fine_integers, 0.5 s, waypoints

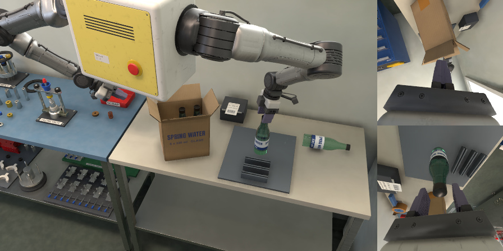R 446 -268 1080, -10 12 -99, -78 -63 0, 50. L 187 259 1169, 41 -70 -58, 89 16 44, 0. Base. Camera -701 -592 2039, 64 39 -66, 50 -87 -3
44613,-26822,108004,-27640,13275,2203,5040,18718,25855,116907,15875,15257,-2678,0,0,0,0

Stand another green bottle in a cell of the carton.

44607,-26825,106970,-27635,13268,2167,1040,18710,25843,116908,15871,15252,-2682,15,3,-6,-1
